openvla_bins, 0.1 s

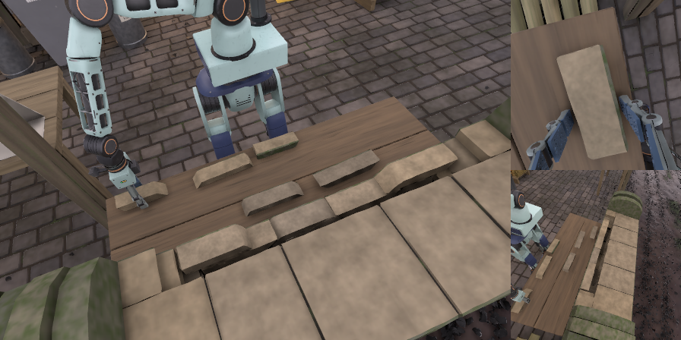R -412 89 1078, 9 58 81, -38 -73 57, 75. Base. Camera 919, -10 -57 -81

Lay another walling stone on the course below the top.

128 128 128 128 128 128 84 128 128 128
